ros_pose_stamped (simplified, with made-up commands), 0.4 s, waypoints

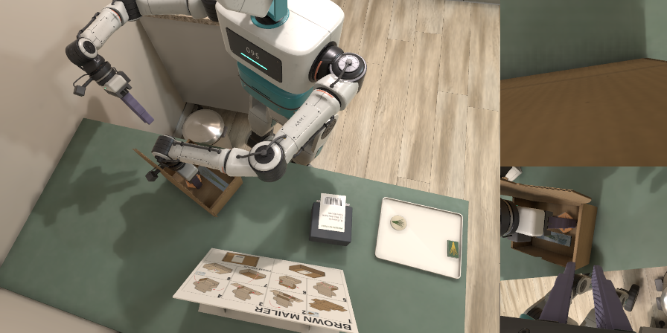R 458 -210 202, -3 50 -86, 5 -86 -50, 24. L 497 -27 22, -1 0 -100, 6 -100 0, 53. Base. Camera 566 469 1023, -22 -34 -91, -67 74 -11
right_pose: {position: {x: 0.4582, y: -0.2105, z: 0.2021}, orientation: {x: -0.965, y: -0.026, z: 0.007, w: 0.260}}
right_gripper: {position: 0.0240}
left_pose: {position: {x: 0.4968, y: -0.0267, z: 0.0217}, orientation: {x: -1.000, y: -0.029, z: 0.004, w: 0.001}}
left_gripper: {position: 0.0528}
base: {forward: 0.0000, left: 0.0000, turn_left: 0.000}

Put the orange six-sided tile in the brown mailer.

right_pose: {position: {x: 0.4581, y: -0.2103, z: 0.2018}, orientation: {x: -0.965, y: -0.026, z: 0.007, w: 0.260}}
left_pose: {position: {x: 0.4972, y: -0.0263, z: 0.0156}, orientation: {x: -1.000, y: -0.029, z: 0.002, w: 0.000}}
left_gripper: {position: 0.0678}
